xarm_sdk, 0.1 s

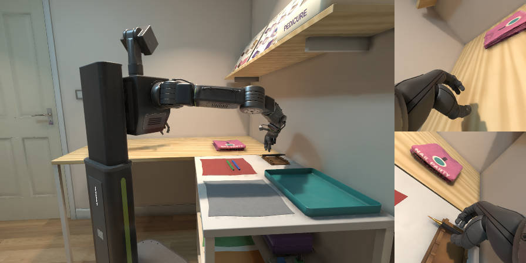R 598 -417 57, -4 -2 -100, 84 54 -4, 22, tips 12 22 104, 20 57 105, 5 57 105, -9 33 55, -18 33 50. L 470 296 111, 20 -4 -98, -97 16 -21, 32, tips 13 -17 105, 20 -62 105, 5 -62 105, -8 -34 55, -18 -33 50. Base. Camera -462 -757 328, 77 62 -15, 62 -78 -2
right.set_servo_cartesian([597.8, -416.9, 57.3, -177.7, -0.2, 122.6])
right.set_gripper_position(231)
right.move_thumb(12.5, 22.2, 104.3)
right.move_index(19.7, 56.7, 105.1)
right.move_middle(4.9, 56.7, 105.0)
right.move_ring(-8.5, 33.5, 55.2)
right.move_little(-18.3, 32.9, 50.0)
left.set_servo_cartesian([469.5, 295.6, 111.0, -168.1, -0.2, -99.4])
left.set_gripper_position(336)
left.move_thumb(12.7, -17.2, 104.6)
left.move_index(19.6, -61.6, 105.4)
left.move_middle(5.4, -61.7, 105.2)
left.move_ring(-8.2, -34.1, 55.5)
left.move_little(-18.0, -32.8, 50.4)
base.move(0.0, 0.0, 0.0)

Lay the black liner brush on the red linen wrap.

right.set_servo_cartesian([616.7, -425.3, 53.1, -179.9, -0.1, 130.4])
right.move_thumb(12.4, 22.3, 104.3)
right.move_index(19.7, 56.8, 105.1)
right.move_middle(4.9, 56.9, 104.9)
right.move_little(-18.1, 33.0, 49.5)
left.set_servo_cartesian([469.4, 295.8, 110.9, -168.1, -0.3, -99.4])
left.set_gripper_position(337)
left.move_thumb(12.8, -17.1, 104.6)
left.move_index(19.6, -60.9, 105.5)
left.move_middle(5.3, -61.1, 105.4)
left.move_ring(-8.2, -34.3, 55.5)
left.move_little(-17.9, -33.0, 50.8)
base.move(-0.2, -0.1, 0.0)
